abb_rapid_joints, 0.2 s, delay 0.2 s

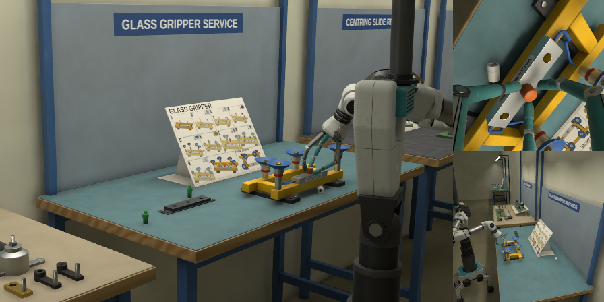R joints 117 129 -118 140 63 -70 26, 340 -548 84, 48 -6 -88, 86 -16 48, 30, tips 0 -19 198, 19 11 199, -19 11 199. Torso joints 374. Base. Camera -273 1604 618, 39 -90 -21, -92 -40 2
MoveAbsJ [117.0,128.9,-118.2,140.3,63.1,-70.3,25.5], vmax, fine, tool0;
g_MoveTo 29.5;
Set_thumb [0.0,-19.0,198.4];
Set_index [19.1,11.0,199.4];
Set_middle [-19.3,11.4,199.1];
Set_torso [374.1];
Set_base [0.0,0.0,0.0];

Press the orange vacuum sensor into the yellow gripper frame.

MoveAbsJ [117.0,129.0,-118.4,140.2,63.0,-70.3,25.5], vmax, fine, tool0;
g_MoveTo 33.2;
Set_thumb [0.0,-24.0,199.7];
Set_index [19.3,11.3,199.1];
Set_middle [-19.3,11.6,198.9];
Set_base [0.0,-0.1,0.0];
